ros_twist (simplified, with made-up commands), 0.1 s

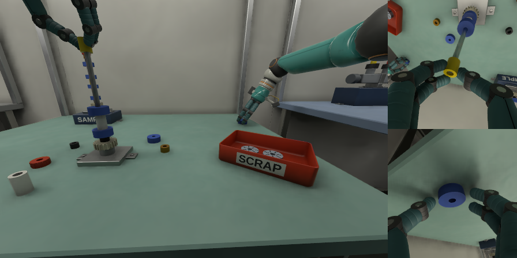R 680 -426 20, 25 40 -88, -73 68 10, 48, tips 0 -33 145, 12 33 146, -12 32 146. L 529 68 245, 30 -40 -87, 43 87 -25, 9, tips 0 13 145, 12 -15 146, -12 -10 144. Base. Head -19 18. Camera 183 -30 165, 90 -31 -30, -32 -95 0

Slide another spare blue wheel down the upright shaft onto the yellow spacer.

right_twist: {linear: {x: 0.000, y: 0.000, z: 0.000}, angular: {x: 0.00, y: 0.00, z: 0.00}}
right_gripper: {position: 0.048}
right_thumb: {thumb_x: 0.000, thumb_y: 0.000, thumb_z: 0.000}
right_index: {index_x: 0.000, index_y: 0.000, index_z: 0.000}
right_middle: {middle_x: 0.000, middle_y: 0.000, middle_z: 0.000}
left_twist: {linear: {x: -0.003, y: 0.001, z: -0.174}, angular: {x: 0.00, y: 0.01, z: 0.09}}
left_gripper: {position: 0.000}
left_thumb: {thumb_x: 0.000, thumb_y: 0.000, thumb_z: 0.000}
left_index: {index_x: 0.000, index_y: 0.000, index_z: 0.000}
left_middle: {middle_x: 0.000, middle_y: 0.000, middle_z: 0.000}
cmd_vel: {linear: {x: 0.000, y: 0.000}, angular: {z: 0.00}}
head: {pan: 0.00, tilt: 0.00}
